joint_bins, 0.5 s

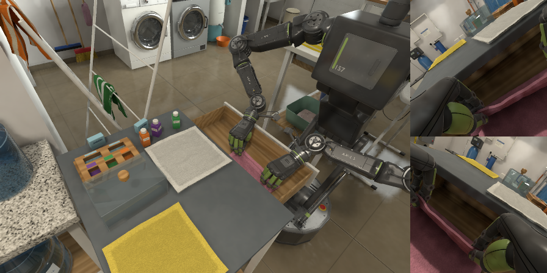R joints 46 55 -94 115 -14 -46 101, 432 -154 784, 24 22 -95, 95 14 28, 0, tips 18 41 125, 21 52 126, 8 51 127, -12 47 121, -27 49 109. L joints 40 26 -85 104 -11 -67 86, 454 6 785, 28 -13 -95, -95 14 -29, 0, tips 17 -40 125, 21 -54 126, 6 -50 127, -13 -47 121, -27 -49 110. Torso joints 448. Base. Camera 982 231 1495, -48 -53 -70, -78 62 6

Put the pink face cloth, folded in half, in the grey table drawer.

130 128 121 128 127 129 134 1 128 128 128 128 128 128 128 128 128 128 128 128 128 128 128 125 127 127 128 127 124 128 1 128 128 128 128 128 128 128 128 128 128 128 128 128 128 128 128 128 128 128
